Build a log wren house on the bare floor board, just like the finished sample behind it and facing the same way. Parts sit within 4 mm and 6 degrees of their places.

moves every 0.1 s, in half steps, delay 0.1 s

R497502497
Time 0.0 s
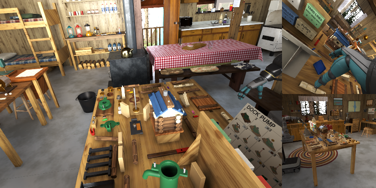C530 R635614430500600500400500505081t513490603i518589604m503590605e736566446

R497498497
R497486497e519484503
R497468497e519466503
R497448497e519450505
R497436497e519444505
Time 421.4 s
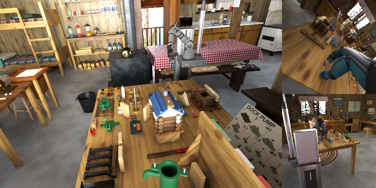C530 R568645629500600497503497400040t512513605i518565605m504565605e583561723

B501478535
B500482528
B500487521
B500492513
B500496506
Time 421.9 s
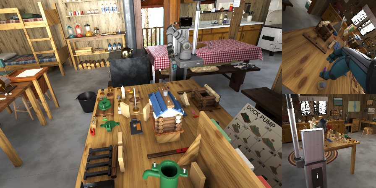C530 R570645623500600497512497401040t512513605i518565605m504565605e576561718

B500497502
B500495500
B500490500
B500484500
B500479500
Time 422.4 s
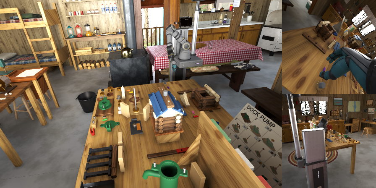C530 R567645622500600497513497401040t512513605i518565605m504565605e572561717

B500474500
B500470500
B500465500
B500461500
B500456500
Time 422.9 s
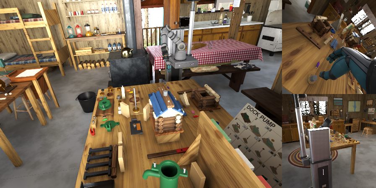C530 R551645620500600497513497401040t512513605i518565605m504565605e556561715

B500452500
B500448501
B500444501
B500441500
B500437500
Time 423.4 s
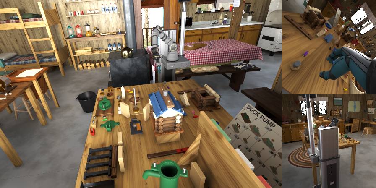C530 R524645616500600497513497401040t512513605i518565605m504565605e529561711

B500434500
B500431501
B500429501
B500427501
B500425500
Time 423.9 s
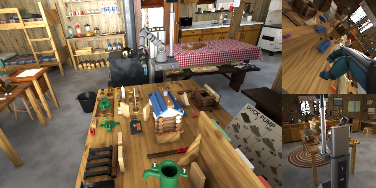C530 R486645610500600497513497401040t512513605i518565605m504565605e494561706

B500423500
B500422500
B500421501
B500420501
B500420501
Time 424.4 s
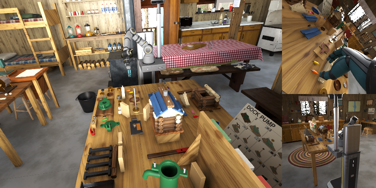C530 R450645605500600497513497401040t512513605i518565605m504565605e455561700

B500420500
B500420500
B500420500
B500422501
B500423501
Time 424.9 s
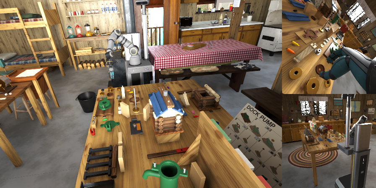C530 R406645598500600497514497401040t512513605i518565605m504565605e415561693

B500424501
B500426500
B500428500
B500431500
B500433501
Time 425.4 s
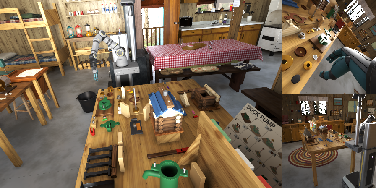C530 R370645592500600497514497401040t512513605i518565605m504565605e378561687

B500436501
B500439500
B500443500
B501447500
B501451501
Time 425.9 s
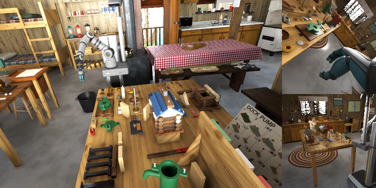C530 R340645587500600497514497401040t512513605i518565605m504565605e348561683

B500455501
B499459500
B500463500
B500468500
B500473500
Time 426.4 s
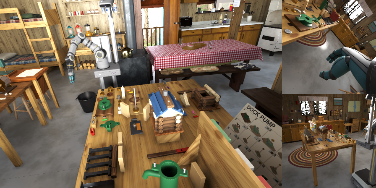C530 R323645584500600497514497401040t512513605i518565605m504565605e327561679

B500478500
B500482500
B500487500
B500492500
B500497501
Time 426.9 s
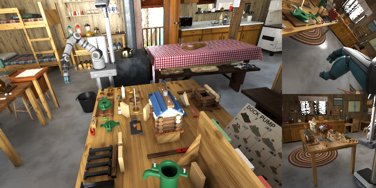C530 R314645583500600497514497401040t512513605i518565605m504565605e319561678

B500497505
B500494511
B500488518
B500484525
B501479533
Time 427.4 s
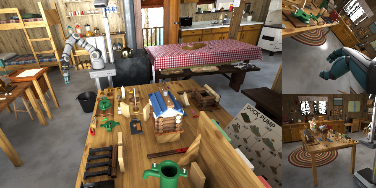C530 R316645580500600497519497402040t512513605i518565605m504565605e316561675

B501475540
B501470546
B502467552
B502463558
B502460563
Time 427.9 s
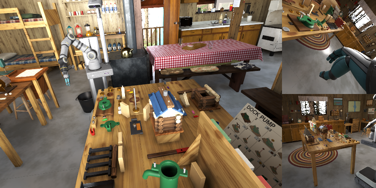C530 R322645570501600497535497406040t512513605i518565605m504565605e305561664

B502456568
B503453573
B504451578
B504449581
B504447584
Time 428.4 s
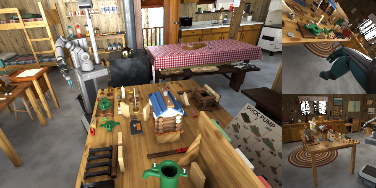C530 R333645557502600497558497419040t512513605i518565605m504565605e293561644

B504445586
B505443588
B505443590
B505443590
B504443590
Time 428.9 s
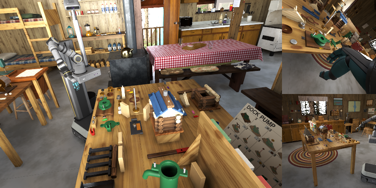C530 R351645546503600498580497441040t512513605i518565605m504565605e286561616

B504443590
B505444589
B505445587
B504446584
B503448581
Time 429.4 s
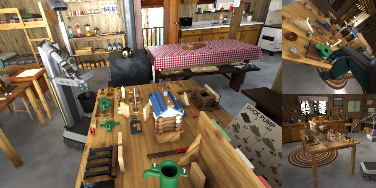C530 R371645541503600499595497468040t512513605i518565605m504565605e288561588

B503450578
B504453574
B503456570
B503459565
B502462559
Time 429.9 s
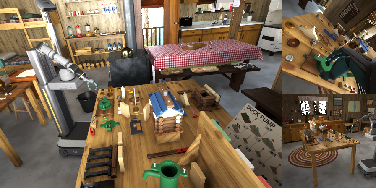C530 R388645542503600500600497494040t512513605i518565605m504565605e296561566

B502466553
B501470547
B501474541
B501479534
B500483527
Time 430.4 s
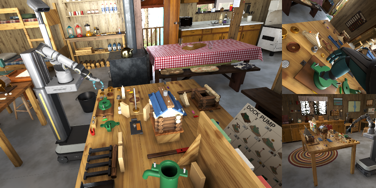C530 R398645544503600500599497510040t512513605i518565605m504565605e304561553

B500487520
B500492512
B500497505
hold
hold
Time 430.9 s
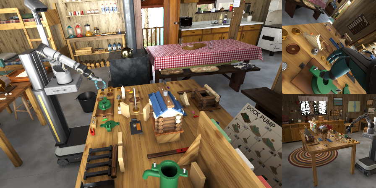C530 R401645546503600500599497514040t512513605i518565605m504565605e306561550

hold
hold
B500498500
B500492500
B501484499
B502475499
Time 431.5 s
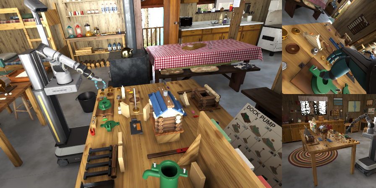C530 R401644542503600500599497514040t512513605i518565605m504565605e306561547

B502467499
B502458498
B502451498
B503444498
B504439498
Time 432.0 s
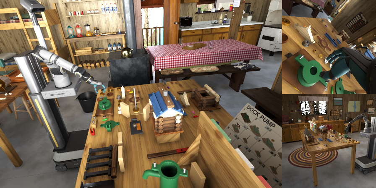C530 R405645521503600500599497513040t512513605i518565605m504565605e311561526

B504434497
B504430497
B503427497
B504425497
B504425497
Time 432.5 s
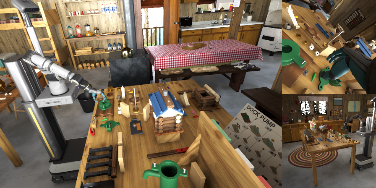C530 R412645484503600500599497512040t512513605i518565605m504565605e317561490

B504425497
B504426497
B504429497
B503433497
B503437497
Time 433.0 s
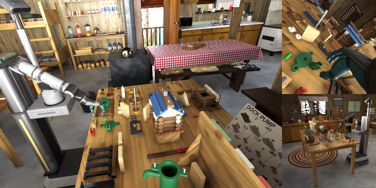C530 R419645443503600500599497511040t512513605i518565605m504565605e324561454

B503443498
B503449498
B502456498
B502464498
B502473499
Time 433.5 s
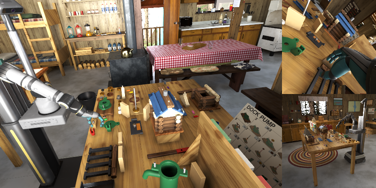C530 R423645421503600500599497510040t512513605i518565605m504565605e328561429

B501481499
B500490500
hold
hold
hold
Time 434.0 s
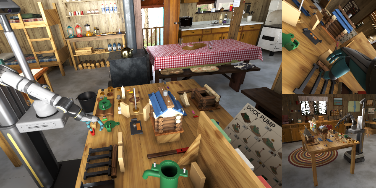C530 R423645416503600500599497510040t512513605i518565605m504565605e329561424

hold
R504502498
R513514495
R526530489
R542548480
